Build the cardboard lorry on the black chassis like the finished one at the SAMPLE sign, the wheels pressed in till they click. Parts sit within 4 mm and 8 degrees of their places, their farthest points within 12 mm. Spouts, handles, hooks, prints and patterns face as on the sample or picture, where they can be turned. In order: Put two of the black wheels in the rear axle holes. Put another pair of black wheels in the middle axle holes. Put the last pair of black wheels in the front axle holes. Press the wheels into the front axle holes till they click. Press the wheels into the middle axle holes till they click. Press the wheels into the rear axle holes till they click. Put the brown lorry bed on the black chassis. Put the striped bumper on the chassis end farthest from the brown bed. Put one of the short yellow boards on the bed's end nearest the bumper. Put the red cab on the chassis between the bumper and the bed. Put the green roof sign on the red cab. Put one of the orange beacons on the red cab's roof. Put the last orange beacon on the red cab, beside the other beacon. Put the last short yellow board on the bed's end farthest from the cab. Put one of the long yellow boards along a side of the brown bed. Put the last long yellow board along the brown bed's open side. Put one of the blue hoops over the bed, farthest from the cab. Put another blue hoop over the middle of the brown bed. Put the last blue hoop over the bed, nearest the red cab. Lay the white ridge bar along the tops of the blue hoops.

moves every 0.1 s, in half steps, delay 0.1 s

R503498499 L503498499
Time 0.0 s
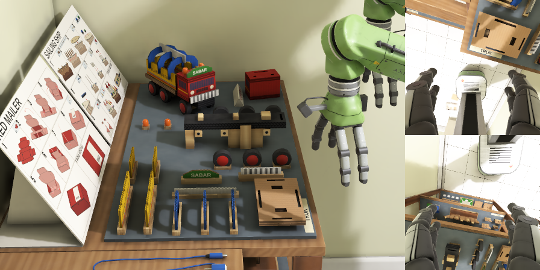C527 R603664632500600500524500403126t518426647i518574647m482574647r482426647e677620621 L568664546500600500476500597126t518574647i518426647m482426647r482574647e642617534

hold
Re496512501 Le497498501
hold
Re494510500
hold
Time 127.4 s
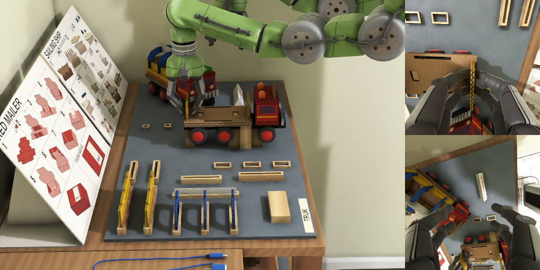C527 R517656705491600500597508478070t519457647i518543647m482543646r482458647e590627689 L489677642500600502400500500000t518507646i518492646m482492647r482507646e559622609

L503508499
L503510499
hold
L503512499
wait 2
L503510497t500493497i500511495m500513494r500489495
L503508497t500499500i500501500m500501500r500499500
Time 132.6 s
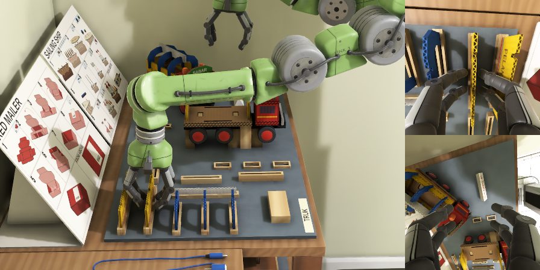C527 R517656704492600500597508478070t519457647i518543647m482543646r482458647e590627689 L470695563493600500400493501016t518516646i518484647m482483646r482516647e551623574

Lt500496500i500505500m500505500r500494500
Lt500494500i500505500m500505500r500494500
Li500505500m500505500r500494500
Lt500495500i500505500m500505500r500494500
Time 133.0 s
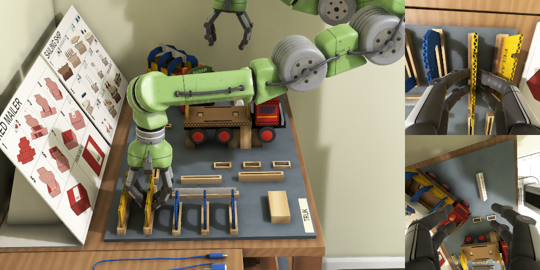C527 R517656704492600500597508478070t519457647i518543647m482543646r482458647e590627689 L470695563493600500400493501004t518509647i518490647m482489647r482509647e550623574

Lt500499500i500501500m500505500r500499500
Lt500494497i500509496m500508496r500491496
L504498501t500488494i500517491m500516492r500483491
Lt500483491i500524487m500522487r500475486
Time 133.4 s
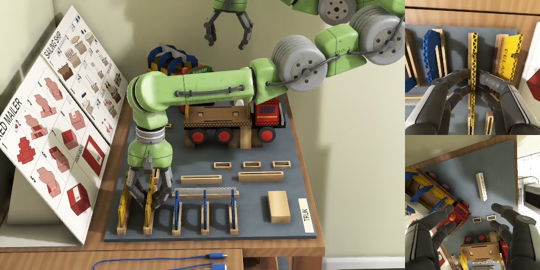C527 R517656704492600500597508478070t519457647i518543647m482543646r482458647e590627689 L470695563493600500400493501000t518508646i518491647m482492646r482508647e551623574

Li500523488r500476487
Lt500485492i500522488r500477487
Lm500521489
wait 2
L502484501
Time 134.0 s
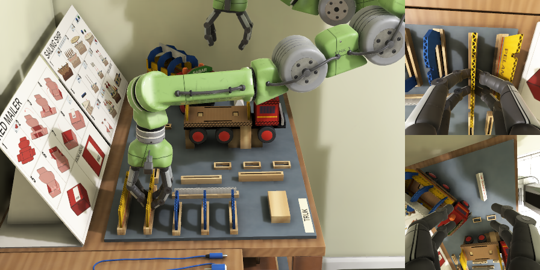C527 R517656704492600500597508478070t519457647i518543647m482543646r482458647e590627689 L470695563493600500400493501000t518507646i518492646m482492646r482507646e551623574

L502468501500498500500
L506448508500494500500
L512436521498490499500
L520438544497480501500
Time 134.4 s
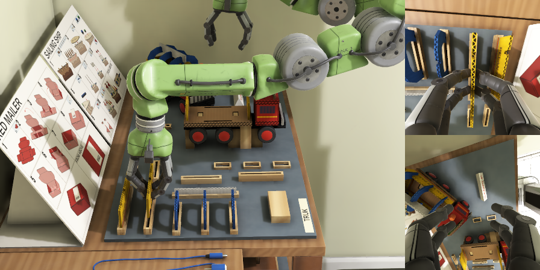C527 R517656704492600500597508478070t519457647i518543647m482543646r482458647e590626689 L471685565493600500400493497000t518507646i518492646m482492646r482507646e552622576

L530448564497470503500
L535456576497464503500
L534458580497462501500
L533460577497462501500
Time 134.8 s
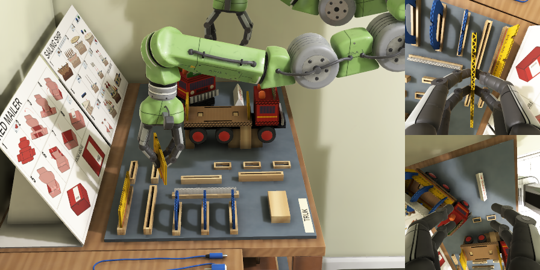C527 R517656705492600500597508478070t519457647i518543647m482543646r482458647e590626689 L478675580491599495404490473000t518507646i518492646m482492646r482507646e560625584

L533460577497462501500
L534462578497462501500
L534460578497462501500
L534460578497462501500
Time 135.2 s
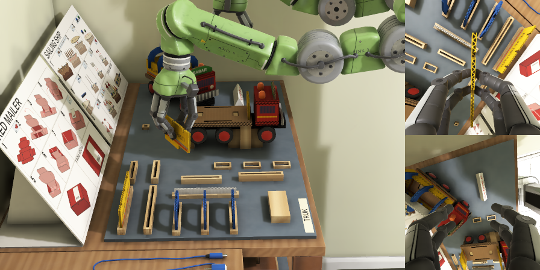C527 R517656705492600500597508478070t519457647i518543647m482543646r482458647e590627689 L484666596491599491416487447000t518507646i518492646m482492646r482507646e564625592

L533460577497462503500
L533460577497462503500
L533460577497462501500
L533460577497462501500
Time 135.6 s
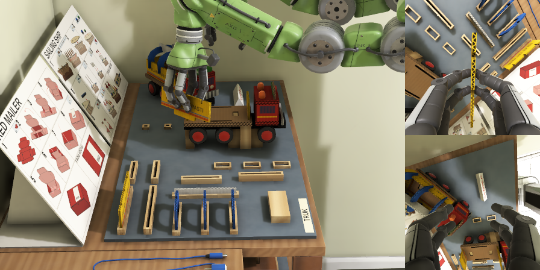C527 R517656705492600500597508478070t519457647i518543647m482543646r482458647e590627689 L491658613491599485435483426000t518507646i518492646m482492646r482507646e566621600

L533462575497464501500
L533462575497464503500
L533464575497464503500
L533472575497462501500
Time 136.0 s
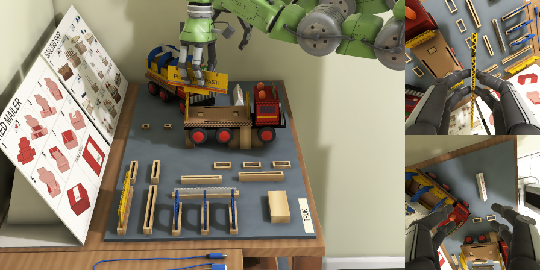C527 R517656705492600500597508478070t519457647i518543647m482543646r482458647e590627689 L498650629494598481458480412000t518507646i518492646m482492646r482507646e567614609

L534482573499462502500
L534498573499464504500
L534518571497464503500
L528546563497468501500
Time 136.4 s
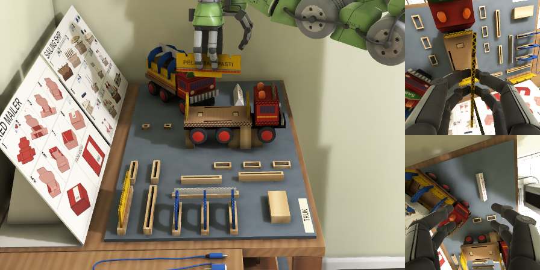C527 R517656705492600500597508478070t519457647i518543647m482543646r482458647e590627689 L505650646498597477484477404000t518507646i518492646m482492646r482507646e568609617

L524572551499474502500
L515588532501484503500
L510588516501492503500
L507568504
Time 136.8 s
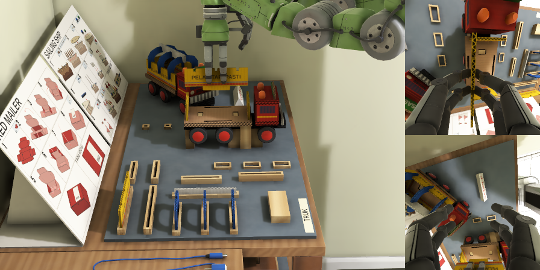C527 R517656705492600500597508478070t519457647i518543647m482543646r482458647e590627689 L509667654500597476498476403000t518507646i518492646m482492646r482507646e568622622

L504542499
L503518497502500501500
Le501460496
L501498496
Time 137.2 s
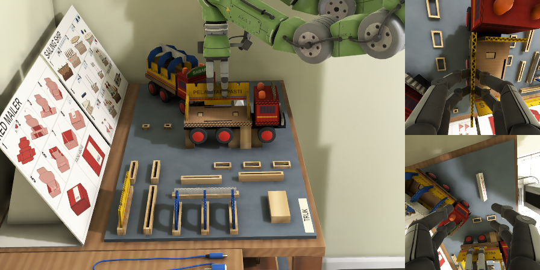C527 R517656705492600500597508478070t519457647i518543647m482543646r482458647e590627689 L509673654500597476499476403000t518507646i518492646m482492646r482507646e569627622

hold
Le501454498
Le501454498
Le501454498
L503498499
L503500497
L502500494
L502502492
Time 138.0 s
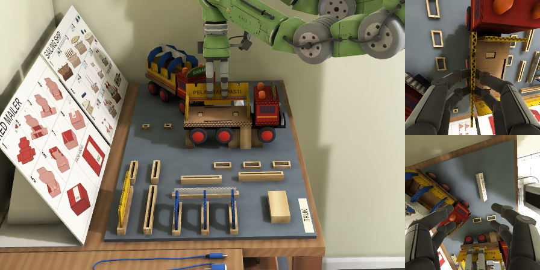C527 R517656705492600500597508478070t519457647i518543647m482543646r482458647e590627689 L509673654500597477498477403000t518507646i518492646m482492646r482507646e569627621

L502502492
L504502493
L504502495
L503502499
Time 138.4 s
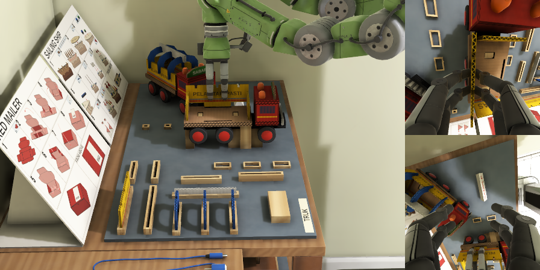C527 R517656705492600500597508478070t519457647i518543647m482543646r482458647e590627689 L509674653500597477499477403000t518507646i518492646m482492646r482507646e569628621

L502502501
L503500503
L503500503
L502498501506500500500
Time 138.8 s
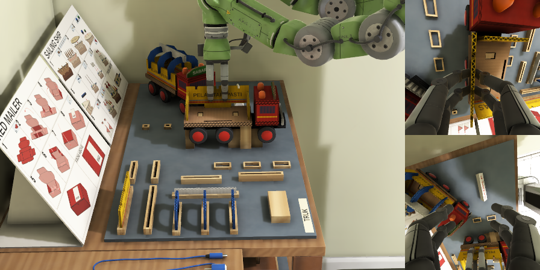C527 R517656705492600500597508478070t519457647i518543647m482543646r482458647e590627689 L509674654500597476499476403000t518507646i518492646m482492646r482507646e569628621

L502498494515500500500
L502500488521500500500
L502502488523500499500
L502502488519500500500
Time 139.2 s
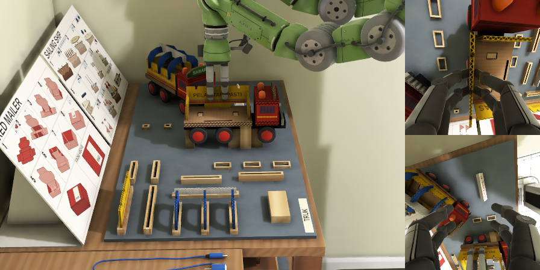C527 R517656705492600500597508478070t519457647i518543647m482543646r482458647e590627689 L509675653500599488498488401000t518507646i518492646m482492646r482507646e570632616

hold
hold
hold
L503502497506500500500
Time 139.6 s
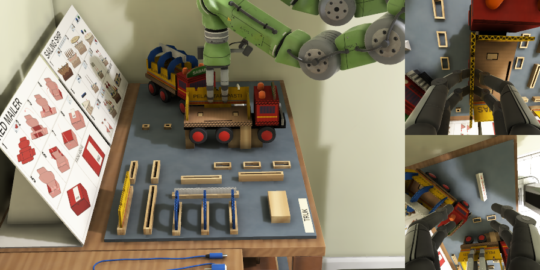C527 R517656705492600500597508478070t519457647i518543647m482543646r482458647e590627689 L509675652500600494498494400000t518507646i518492646m482492646r482507646e571634615

L502504494513500500500
L502504492513500498500
L502506492511498499500
L501510496
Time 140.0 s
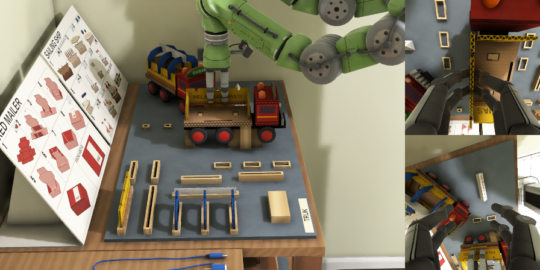C527 R517656705492600500597508478070t519457647i518543647m482543646r482458647e590627689 L509675652501600501499502400000t518507646i518492646m482492646r482507646e571637612

L503514499
L503510499
hold
Lt500486493m500522488r500478488
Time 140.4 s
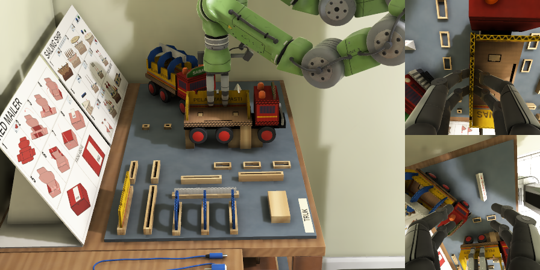C527 R517656705492600500597508478070t519457647i518543647m482543646r482458647e590627689 L509677652500600503499503400000t518507646i518492646m482492646r482507646e572638611

hold
Lt500490495i500517492m500517491r500483492
Lt500496499i500506498m500506498r500494498
Lt500501500i500499500m500499500r500501500
L501500496t500501500i500499500m500499500r500501500
Lt500502500i500499500m500499500r500501500
Lt500502500i500498500m500498500r500502500
Lt500506500i500495500m500495500r500507500
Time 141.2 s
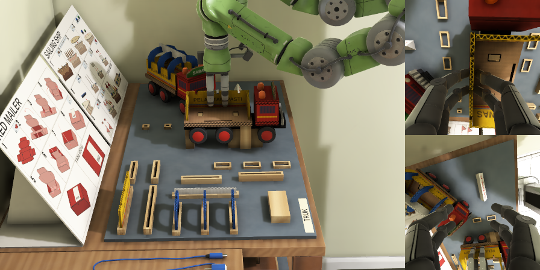C527 R517656705492600500597508478070t519457647i518543647m482543646r482458647e590627689 L509677651500600503499503400004t518509646i518489647m482489647r482509647e572637611

Lt500507500i500493500m500493500r500508500
L503496499i500495500m500495500r500506500
hold
L503496499
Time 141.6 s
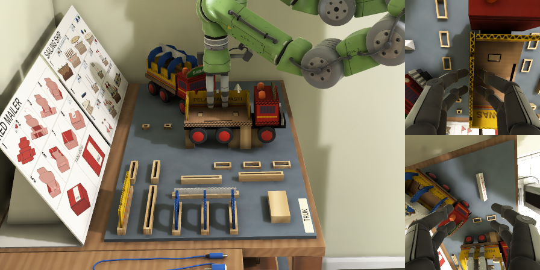C527 R517656705492600500597508478070t519457647i518543647m482543646r482458647e590627689 L509677651500600503499503400017t518516646i518483647m482483647r482516647e572637611

L503486499
L501470496500502500500
L499448491500504500500
L493432481500508500500
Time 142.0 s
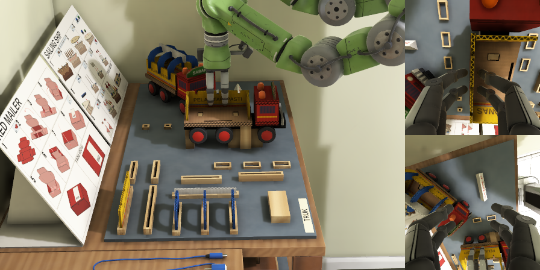C527 R517656705492600500597508478070t519457647i518543647m482543646r482458647e590627689 L509674651500600503499503400018t518517646i518483647m482483647r482517647e571636612

L482436463497518501500
L472452447497526503500
L466478435494530505500
L461498429494534505500
